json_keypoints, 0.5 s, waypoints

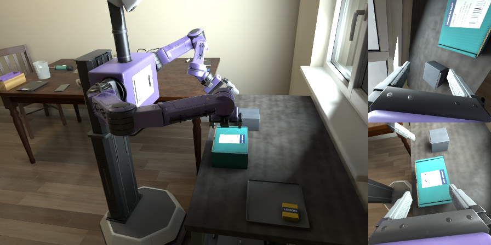R 536 -116 203, -5 65 -76, 99 12 4, 94. L 502 134 209, 71 8 -70, -69 -8 -72, 94. Base. Camera 706 -1115 746, -29 84 -46, 95 30 -6
{"right": {"points": [541.6, -193.3, 294.7, 479.3, -122.6, 201.1, 592.4, -109.2, 205.3]}, "left": {"points": [416.2, 124.0, 292.8, 462.4, 129.7, 168.4, 541.2, 138.6, 250.2]}, "base": [0.0, 0.0, 0.000]}

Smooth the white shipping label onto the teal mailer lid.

{"right": {"points": [545.9, -207.9, 304.7, 483.0, -137.6, 211.2, 596.1, -123.9, 214.9]}, "left": {"points": [416.7, 124.3, 292.2, 462.8, 130.0, 167.7, 541.7, 138.9, 249.6]}, "base": [-0.2, 0.0, 0.000]}
